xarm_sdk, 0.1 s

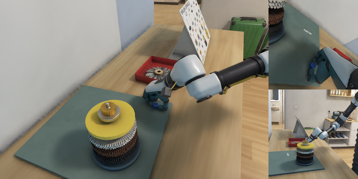R 349 -540 785, 1 -1 -100, 63 -78 1, 13, tips 16 22 106, 18 58 108, 6 43 74, -10 40 66, -21 39 60. Base. Camera 513 -91 1250, -15 -77 -62, -97 24 -6
arm.set_servo_cartesian([348.5, -540.2, 784.5, 179.6, 0.0, 39.0])
arm.set_gripper_position(117)
arm.move_thumb(16.4, 22.4, 106.4)
arm.move_index(18.5, 58.3, 108.1)
arm.move_middle(6.4, 43.0, 73.7)
arm.move_ring(-9.8, 40.4, 66.1)
arm.move_little(-20.9, 38.7, 59.8)
base.move(0.0, 0.0, 0.0)

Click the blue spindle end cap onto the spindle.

arm.set_servo_cartesian([349.1, -540.0, 785.0, 179.6, -0.1, 38.5])
arm.set_gripper_position(100)
arm.move_thumb(16.3, 22.2, 106.3)
arm.move_index(18.5, 53.3, 108.1)
arm.move_middle(6.4, 43.3, 73.2)
arm.move_ring(-9.9, 40.5, 66.1)
arm.move_little(-20.6, 38.6, 59.8)
base.move(-0.1, 0.0, 0.0)
